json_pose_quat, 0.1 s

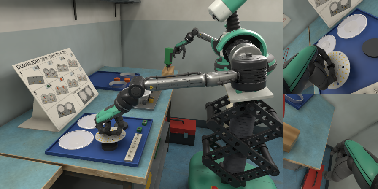R 383 -518 899, 1 -1 -100, 99 -17 1, 35, tips 15 13 125, 15 81 125, 6 43 74, -10 40 66, -22 39 59. L 527 579 823, 0 0 -100, -100 -4 0, 2, tips 18 -33 107, 19 -56 108, 7 -44 64, -10 -42 56, -22 -41 51. Base. Camera 263 1178 1229, 22 -91 -36, -97 -24 0
{"right": {"position": [0.383, -0.518, 0.899], "rotation": [0.006, 0.765, 0.644, -0.001], "gripper": 0.035, "thumb": [0.015, 0.013, 0.125], "index": [0.015, 0.081, 0.125], "middle": [0.006, 0.043, 0.074], "ring": [-0.010, 0.040, 0.066], "little": [-0.022, 0.039, 0.059]}, "left": {"position": [0.527, 0.579, 0.823], "rotation": [0.001, 0.722, -0.692, 0.001], "gripper": 0.002, "thumb": [0.018, -0.033, 0.107], "index": [0.019, -0.056, 0.108], "middle": [0.007, -0.044, 0.064], "ring": [-0.010, -0.042, 0.056], "little": [-0.022, -0.041, 0.051]}, "base": [0.000, 0.000, 0.000]}

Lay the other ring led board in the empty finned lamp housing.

{"right": {"thumb": [0.015, 0.012, 0.125], "index": [0.015, 0.080, 0.126], "middle": [0.006, 0.044, 0.075], "ring": [-0.010, 0.041, 0.066], "little": [-0.021, 0.039, 0.059]}, "left": {"position": [0.529, 0.533, 0.849], "gripper": 0.000, "thumb": [0.018, -0.037, 0.104], "index": [0.020, -0.050, 0.105], "middle": [0.007, -0.045, 0.063], "ring": [-0.010, -0.044, 0.056], "little": [-0.021, -0.041, 0.052]}}
